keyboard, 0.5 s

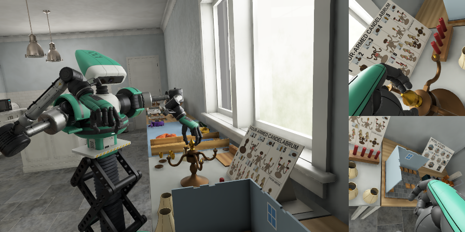R -244 154 747, 0 100 0, 93 1 -38, 40, tips 15 9 117, 15 85 118, 6 43 74, -10 40 66, -22 39 59. L 62 321 1108, -1 100 0, -87 0 48, 36, tips 15 -22 124, 23 -72 125, 6 -73 125, -10 -40 66, -22 -39 59. Base. Camera 538, -1 16 99, 100 8 0

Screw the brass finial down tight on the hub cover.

L> q38 x13 thumb 0 -8 0 index 0 6 0 middle 0 7 0
